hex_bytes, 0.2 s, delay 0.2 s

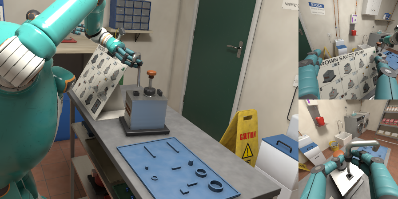R -20 265 1111, 84 40 -36, -39 -1 -92, 14, tips 0 -16 145, 12 16 147, -12 14 146. L -317 209 1423, 98 17 -1, -1 1 -100, 126, tips 0 75 145, 12 -74 147, -12 -74 147. Base. Camera 559, 4 35 93, 100 -10 0

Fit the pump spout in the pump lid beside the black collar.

78480681F7F07DB7DFFFD800800800800800800800800800800800800800800800000800800800800800800800800800800800800
